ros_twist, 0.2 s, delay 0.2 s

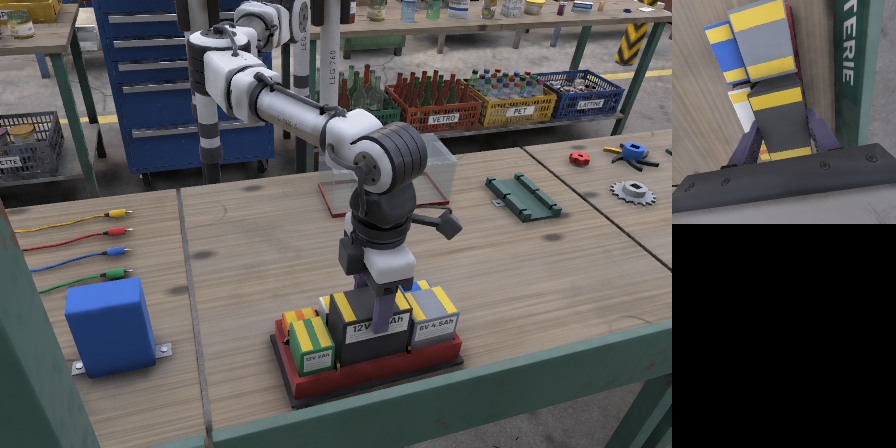R 900 -28 917, 0 0 -100, 100 2 0, 56. Base. Camera 1349 -242 1413, -76 27 -59, 30 95 4

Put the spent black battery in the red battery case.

twist: {linear: {x: 0.001, y: -0.003, z: -0.029}, angular: {x: 0.00, y: 0.00, z: 0.00}}
gripper: {position: 0.046}
cmd_vel: {linear: {x: 0.000, y: 0.000}, angular: {z: 0.00}}
